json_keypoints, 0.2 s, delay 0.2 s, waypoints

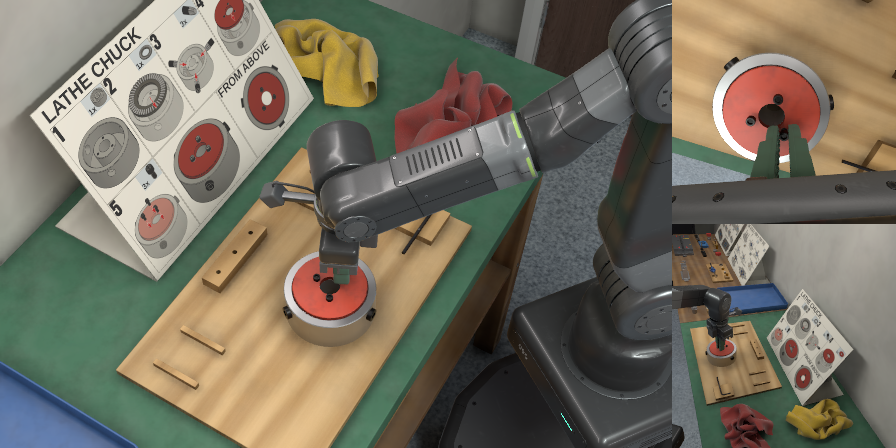R 435 -167 90, 0 0 -100, -48 -88 0, 9. Camera 715 489 1147, -23 -55 -80, -92 39 -1
{"arm": {"points": [434.7, -166.5, 209.8, 441.8, -154.3, 89.7, 428.1, -179.6, 89.8]}}

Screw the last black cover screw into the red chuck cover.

{"arm": {"points": [434.3, -167.5, 203.7, 439.7, -158.2, 83.8, 430.2, -175.7, 83.7]}}
